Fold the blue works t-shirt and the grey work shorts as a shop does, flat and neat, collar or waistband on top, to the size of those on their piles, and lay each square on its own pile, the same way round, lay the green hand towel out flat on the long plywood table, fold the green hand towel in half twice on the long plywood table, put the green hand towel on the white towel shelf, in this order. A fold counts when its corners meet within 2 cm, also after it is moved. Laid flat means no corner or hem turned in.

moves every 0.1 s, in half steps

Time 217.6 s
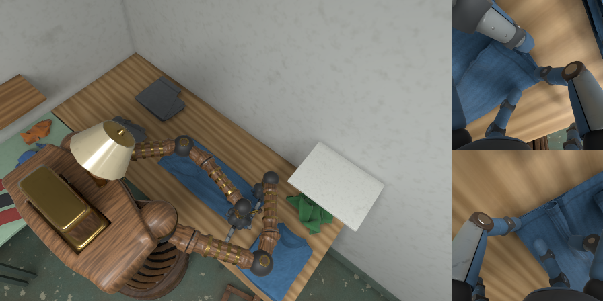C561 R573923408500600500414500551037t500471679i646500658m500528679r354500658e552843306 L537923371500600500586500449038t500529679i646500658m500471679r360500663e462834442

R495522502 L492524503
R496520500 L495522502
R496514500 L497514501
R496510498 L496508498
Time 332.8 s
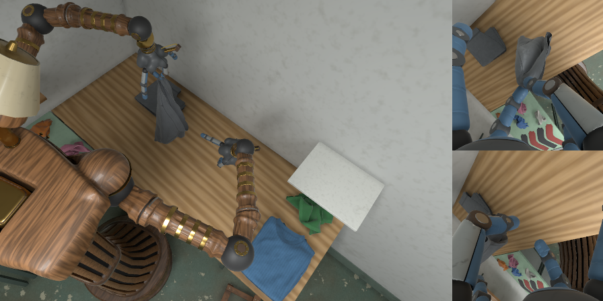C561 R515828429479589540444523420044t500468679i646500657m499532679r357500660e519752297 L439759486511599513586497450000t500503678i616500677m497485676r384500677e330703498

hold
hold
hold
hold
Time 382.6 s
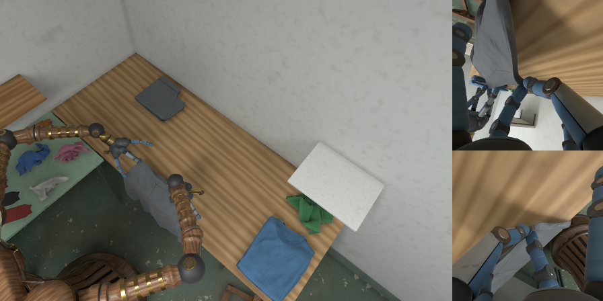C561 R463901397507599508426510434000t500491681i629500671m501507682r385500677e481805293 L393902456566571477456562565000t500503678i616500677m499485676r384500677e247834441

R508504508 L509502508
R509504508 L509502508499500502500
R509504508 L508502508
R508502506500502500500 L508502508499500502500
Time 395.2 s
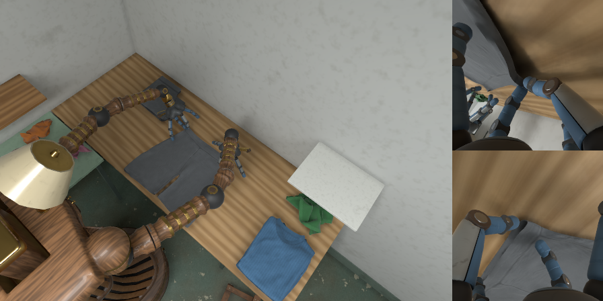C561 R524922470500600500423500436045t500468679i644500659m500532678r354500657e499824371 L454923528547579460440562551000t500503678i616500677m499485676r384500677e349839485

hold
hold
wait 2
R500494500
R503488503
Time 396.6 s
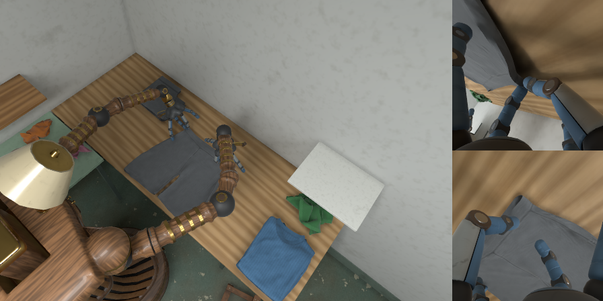C561 R516898464507600507435510425045t500468679i646500658m500532678r354500657e510807356 L454923528547579460440562551000t500503678i616500677m499485676r384500677e349839485

R458474475506482496500
R472484483503488499500
R485490489500494500500
R492494494500496500500
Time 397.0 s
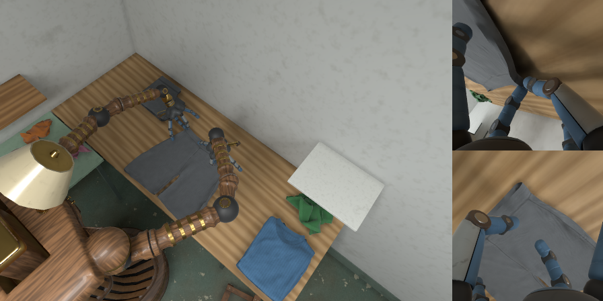C561 R510894460509599510443514419045t500468679i646500658m500532678r354500657e513803350 L454923528547579460440562551000t500503678i616500677m499485676r384500677e349839484

hold
hold
hold
R498498499 L495498498 B501500499
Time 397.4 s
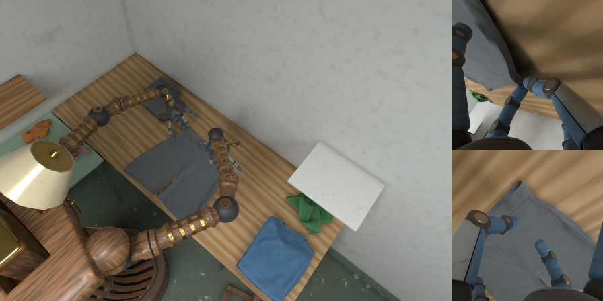C561 R509894460509599511443514419045t500468679i646500658m500532678r354500657e513803350 L454923528547579460440562551000t500503678i616500677m499485676r384500677e349839484

R492498503 L489498500500498500500 B501500498
R489498506500498500500 L484498502 B501500496
R484498511 L477496503500496500500 B502500494
R481498513500498500500 L472496505 B503499492
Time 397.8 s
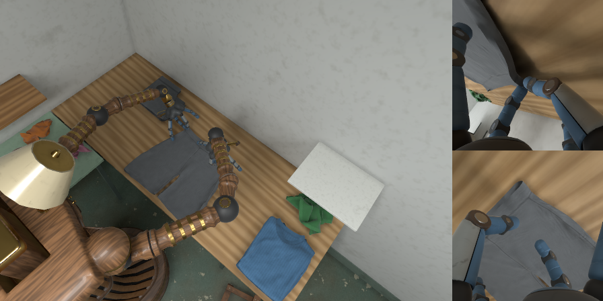C561 R509894460509599510443514419045t500468679i646500658m500532678r354500657e513803350 L454923528548579461440562550000t500503678i616500677m499485676r384500677e347839486

R475500517500496500500 L466498509500496500500 B503499490
R472500518502494501500 L461498509499496502500 B503499488
R469498521502494501500 L454496510500494500500 B504500487
R465496524500494500500 L449496512500494500500 B504499485
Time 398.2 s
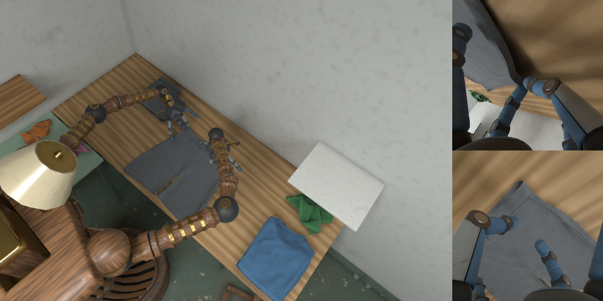C561 R509894460509599511443514419045t500468679i646500658m500532678r354500657e513803350 L454923528548579461439562550000t500503678i616500677m499485676r384500677e343839490

R459498528500494500500 L443498516500494500500 B505499484
R458498532500492500500 L441496516500494500500 B505499482
R458498532500492500500 L436496518500492500500 B506499481
R452498534500492500500 L434498517500492500500 B506499480
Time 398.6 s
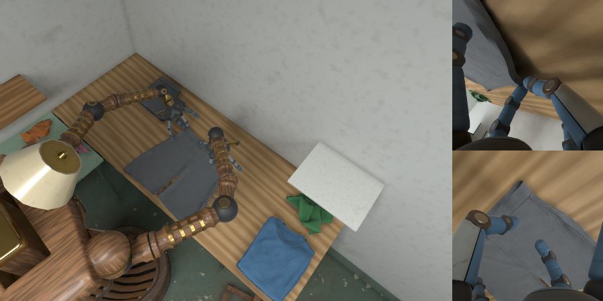C561 R509894461509599510443513419045t500468679i646500658m500532678r354500657e512804350 L454923529548579461440562550000t500503678i616500677m499485676r384500677e340840494

R450498535503492499500 L430498520500492500500 B506499479
R449498537503492499500 L428498521499492502500 B506499478
R449498537500490500500 L426496520499492502500 B507499478
R448498538500490500500 L424496519500490500500 B507499477
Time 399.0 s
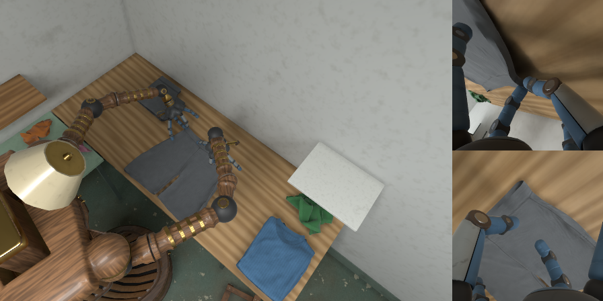C561 R509894461509599510444514418045t500468679i646500658m500532678r354500657e511804351 L454923529547579461439561551000t500503678i616500677m499485676r384500677e337840498

R447500540500492500500 L423498521500490500500 B507498476
R446498539502490501500 L423498521500492500500 B507498476
R446498539502490501500 L423496521500492500500 B507499477
R446498539500492500500 L423496521500490500500 B506499477
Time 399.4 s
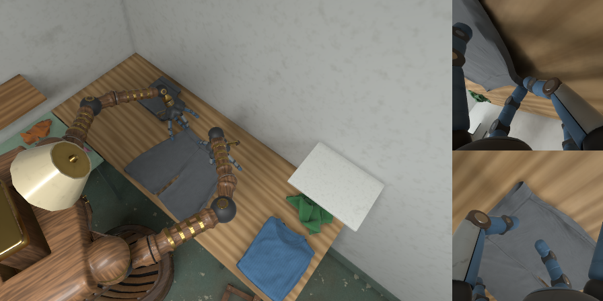C561 R509894461509599510443514419045t500468679i646500658m500532678r354500657e510805350 L454923529548579461439561551000t500503678i616500677m499485676r384500677e335840501

R444498539500490500500 L423498521499490502500 B506499477
R446498538502490501500 L426498520499492502500 B507499478
R452498536502492501500 L428496519500492500500 B507499478
R452500534500492500500 L433498519500492500500 B506498479
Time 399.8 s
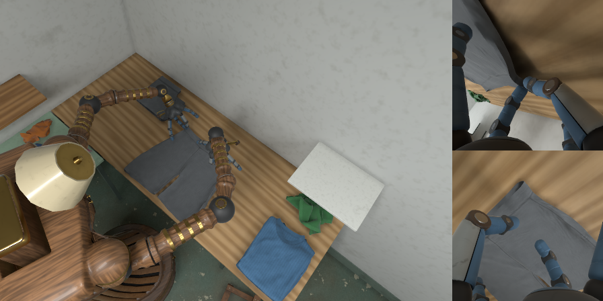C561 R509894461509599510443513419045t500468679i646500658m500532678r354500657e509805350 L454923529548579461439561550000t500503678i616500677m499485676r384500677e334839503

R453498532501492498500 L435498519500494500500 B506498480
R456498531501492498500 L436496518500494500500 B506499481
R459498530502494501500 L441496516499492502500e457512488 B505499482
R462498527502494501500 L446498513499494502500e465514489 B504499484
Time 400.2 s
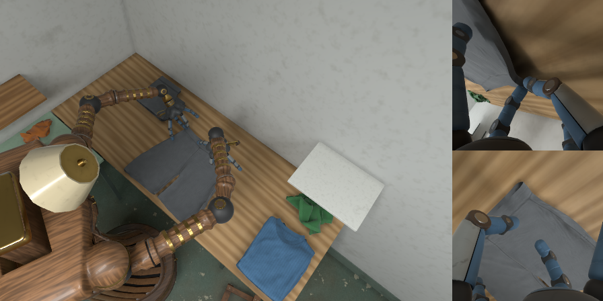C561 R509894461509599511443514419045t500468679i646500658m500532678r354500657e508806350 L454923529547579461439561550000t500503678i616500677m499485676r384500677e334839503

R465498524500494500500 L451498511498496499500e470504493 B504499485
R470496519500494500500 L458496512500494500500 B504500487
R472498518 L463498510 B503500489
R478498516500496500500 L468498508500496500500 B503499490
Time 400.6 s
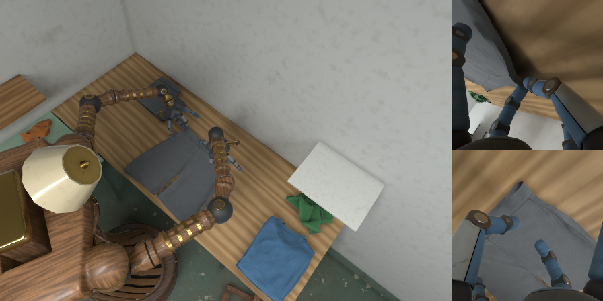C561 R509894461509599510443514419045t500468679i646500658m500532678r354500657e507806350 L454923529547579461439561551000t500503678i616500677m499485676r384500677e334839504

R480498511 L474496504 B503499492
R487496505502498501500 L479496502500498500500 B502500494
R490498502 L486498503 B501500496
R493498501501498498500 B500500498
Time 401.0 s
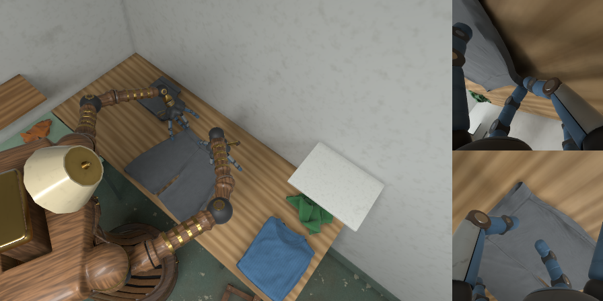C561 R509894461509599511443514419045t500468679i646500658m500532678r354500657e507807349 L454923529547579461440561551000t500503678i616500677m499485676r384500677e334839504

hold
R498498499500500500500
R499498497
hold
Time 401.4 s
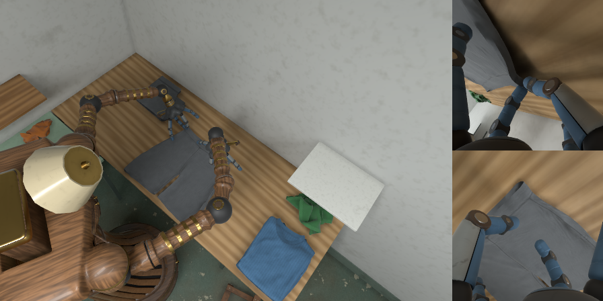C561 R509894461509599511444514419045t500468679i646500658m500532678r354500657e506807350 L454923529547579461440562551000t500503678i616500677m499485676r384500677e334839504

L499496497
hold
hold
hold
R491498496500498500500t500504500m500496500 L499496497
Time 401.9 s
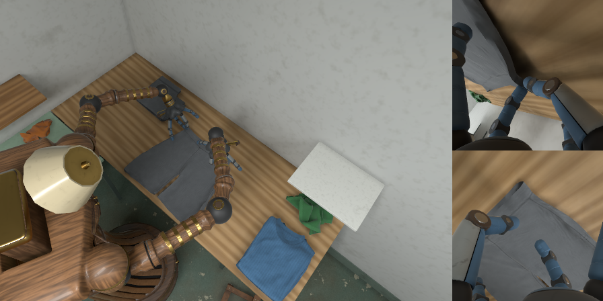C561 R509894461509599511444514419044t500468679i646500658m500532678r354500657e506807350 L454923529547579461440561551000t500503678i616500677m499485676r384500677e334839504

R480500496500494500500
R466500494498490499500t500504500m500496500
R449500493498486499500t500503499i499500501m500496498r501500501
R427502492498482499500t500510495i496500503m500485493r504500503
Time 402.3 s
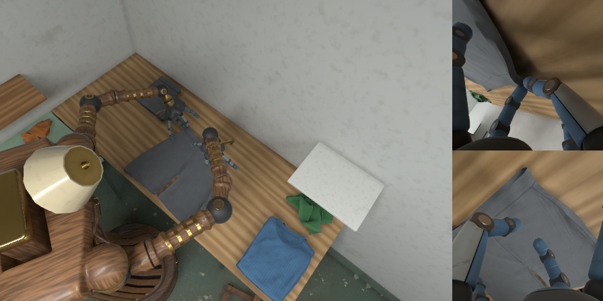C561 R500895460508599510451513414033t500474678i646500658m500526677r354500658e506806350 L454923529547579461440561551000t500503678i616500677m499485676r384500677e334839504

R414504491496478500500t500501499i499500500m500498499r501500500
R408502490496474500500t500506498i497500502m500492497r503500502
R408502490496474500500t500510495i493500505m500486492r507500505
R410502491496474500500t500512494i492500506m500483491
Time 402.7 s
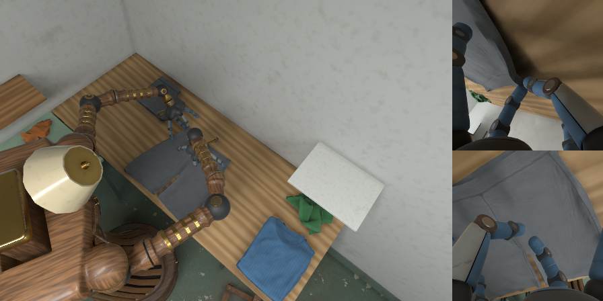C561 R480896458507599509469511406008t500485673i639500663m500512670r361500662e505805353 L454923529547579461440562551000t500503678i616500677m499485676r384500677e334839504

R409502493496474500500t500491504i505500497m500511506r496500497
R407502494497476501500t500487507i507500495r494500496
R407502494497476501500i507500495r494500495
R408502497496474500500r497500498
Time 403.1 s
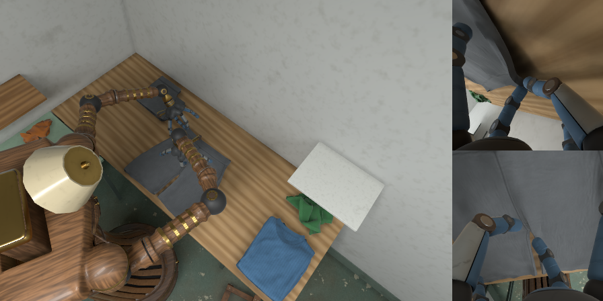C561 R459896457506600508488508401032t500474678i644500659m500525678r356500659e500805358 L454923529547579461440561551000t500503678i616500677m499485676r384500677e334839504

R409500499496472500500
R408500501497472503500
R408500501497470503500
R408502501497470503500
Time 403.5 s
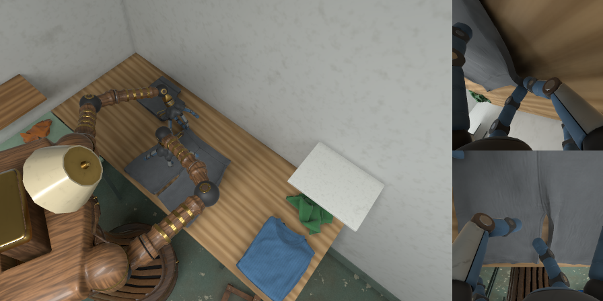C561 R439897457504600505511505401033t500474679i646500658m500526678r354500657e493805367 L454923529547579461440561551000t500503678i616500677m499485676r384500677e334839504

R407502503497470503500
R407504503497470501500
R407506503497470501500
R410508502497470503500
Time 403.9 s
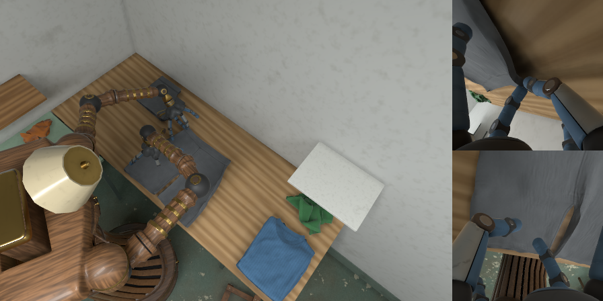C561 R418899458502600503534502406033t500474679i646500658m500526678r354500657e484806376 L454923529547579461440561551000t500503678i616500677m499485676r384500677e334839504

R410508502497472503500
R410512500497472501500
R410516500497470501500
R413520499497470501500
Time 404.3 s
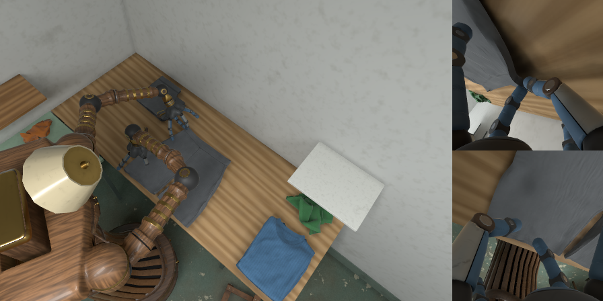C561 R398902459500600500555500416033t500474679i646500658m500526678r354500657e472809385 L454923529547579461440561551000t500503678i616500677m499485676r384500677e334839504

R413524495499470502500
R414528493501472503500
R418528492502474501500
R430526491500476500500
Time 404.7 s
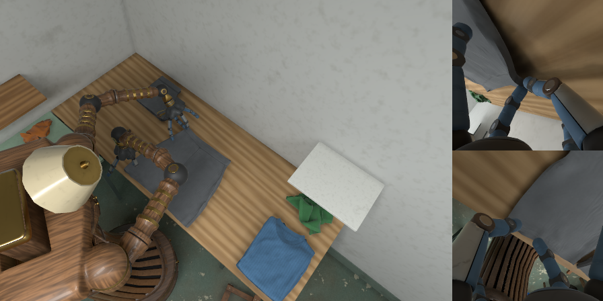C561 R379908457500600500571500430033t500474679i646500658m500526678r354500657e459813392 L454923529547579461440561551000t500503678i616500677m499485676r384500677e334839504

R445522491500482500500
R463514495502488501500
R478508495502492501500
R491502496
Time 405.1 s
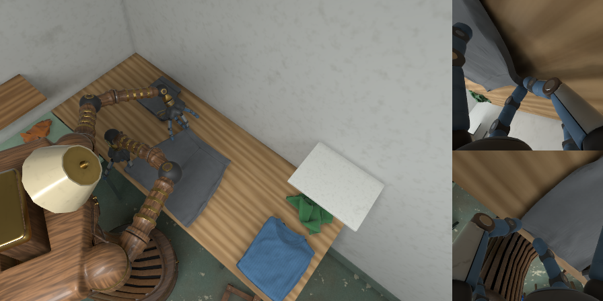C561 R372912457500600500577500436033t500474679i646500658m500526678r354500657e453816394 L454923529547579461440561551000t500503678i616500677m499485676r384500677e334839504

hold
hold
R499506497
R497516497
R498532495
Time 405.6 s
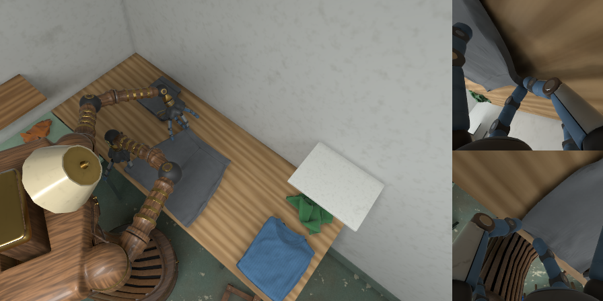C561 R372913457500600500577500436033t500474679i646500658m500526678r354500657e452817394 L454923529547579461440561551000t500503678i616500677m499485676r384500677e334839504

R498544495
R500550496
R500550496
R498536495
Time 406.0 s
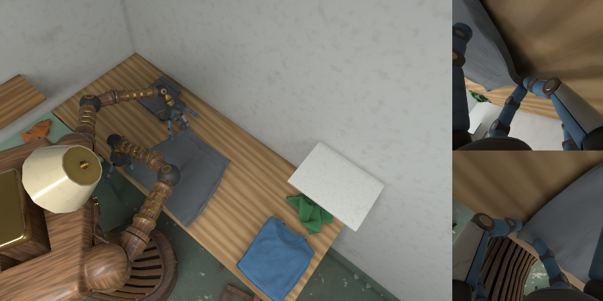C561 R372924456500600500577500436033t500474679i646500658m500526678r354500657e450823394 L454923529547579461440561551000t500503678i616500677m499485676r384500677e334839504

R498520495
R499508497
hold
hold
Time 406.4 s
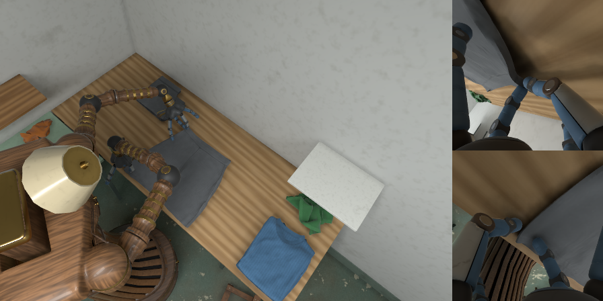C561 R372927456500600500577500436032t500474679i646500658m500525678r354500657e450824394 L454923528547579461440561551000t500503678i616500677m499485676r384500677e334839504

Rt500504500m500498501
hold
Rt500504500m500498501
Rt500504500m500497501
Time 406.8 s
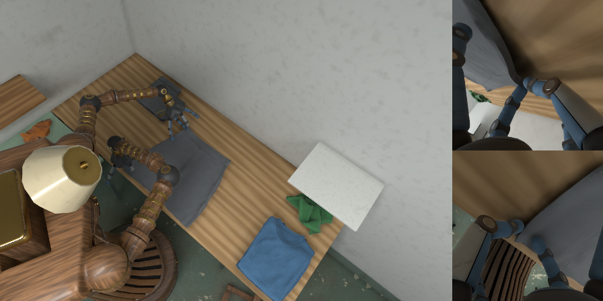C561 R372927456500600500577500436025t500478679i646500658m500522678r354500657e450824394 L454923529547579461440561551000t500503678i616500677m499485676r384500677e334839504

Rt500504500
Rt500504500m500497501
Rt500505500m500497501
Rm500497501
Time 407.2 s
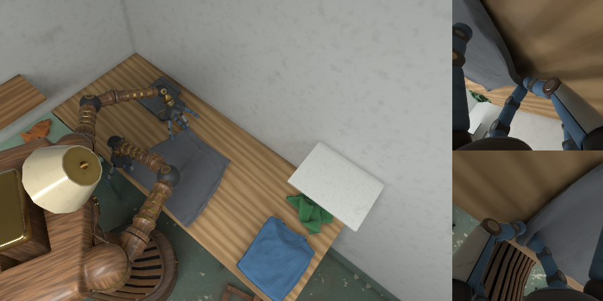C561 R372927456500600500577500436014t500483679i646500658m500517678r354500657e450824394 L454923529547579461440561551000t500503678i616500677m499485676r384500677e334839504

Rt500505500m500497501
Rt500505500m500503501
Rt500505500
Rt500505500
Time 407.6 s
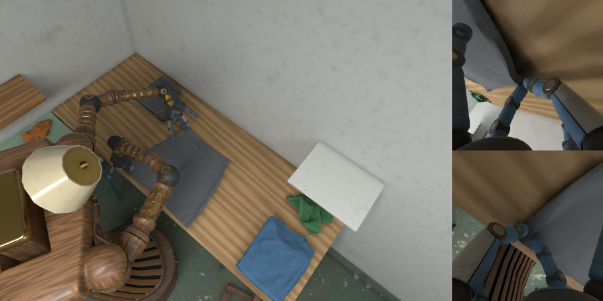C561 R372927456500600500577500436009t500489679i646500658m500517678r354500657e450824394 L454923529547579461440561551000t500503678i616500677m499485676r384500677e334839504

Rt500505500
Rt500506500
Rt500507500
Rt500506500m499500500
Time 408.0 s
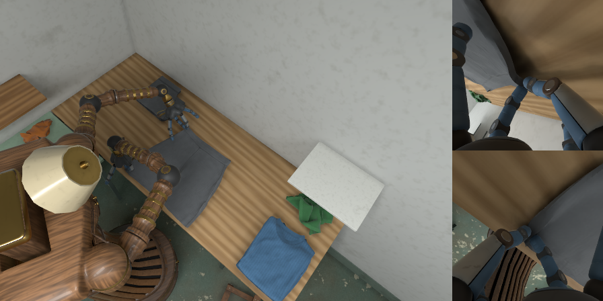C561 R372926456500600500577501436004t500495680i646500658m501519678r354500657e450824394 L454923529547579461440561551000t500503678i616500677m499485676r384500677e334839504

Rt500512491i496500503m499483491r503500503
Rt500522482i493500506m499468479r506500505
Rt500528475i492500506m500460469r508500506
Rt500528477i492500506m500462471r508500506
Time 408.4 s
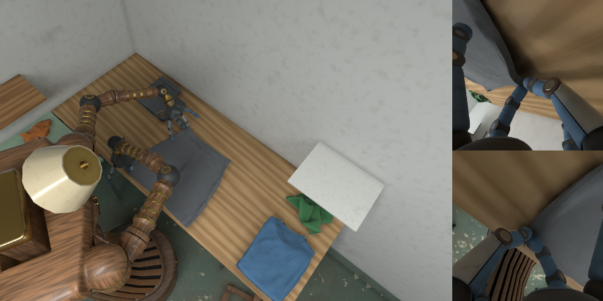C561 R372927456500600500577500436000t500497678i638500664m500515676r361500663e450825394 L454923529547579461440561551000t500503678i616500677m499485676r384500677e334839504

Ri492500506r508500506
Ri492500505r508500506
Ri492500505r508500505
R498502499i492500505r508500505
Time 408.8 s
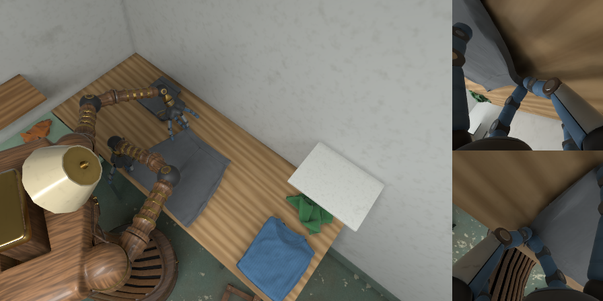C561 R372927456500600500577500436000t500497678i629500670m500514676r371500670e450825394 L454923529547579461440561551000t500503678i616500677m499485676r384500677e334839504

Ri492500505r508500505
Ri491500505r509500505
Ri492500504
R496502498i494500503
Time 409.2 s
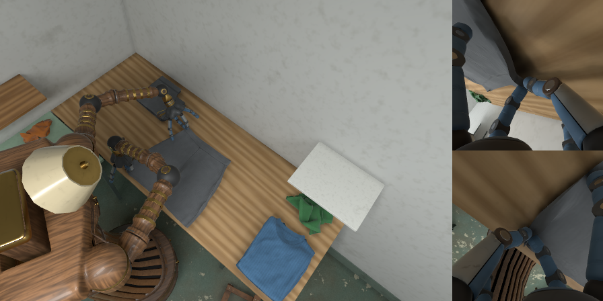C561 R372927456500600500577500436000t500497678i619500676m500515676r380500675e450825394 L454923529547579461440561551000t500503678i616500677m499485676r384500677e334839504

Ri496500502r504500502
hold
Rr503500501
hold
R496502498r501500500
hold
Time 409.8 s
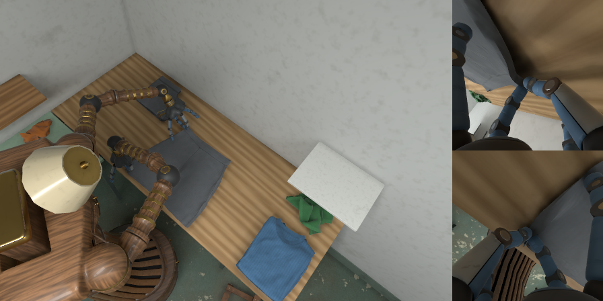C561 R372927456500600500577500436000t500497678i617500677m500515676r384500677e449825394 L454923529547579461440561551000t500503678i616500677m499485676r384500677e334839504

hold
Rt500528478
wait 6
R499496497 L499492497502500501500
R500486496501500503500 L500486496
R501466494503500503500 L502476495503500503500
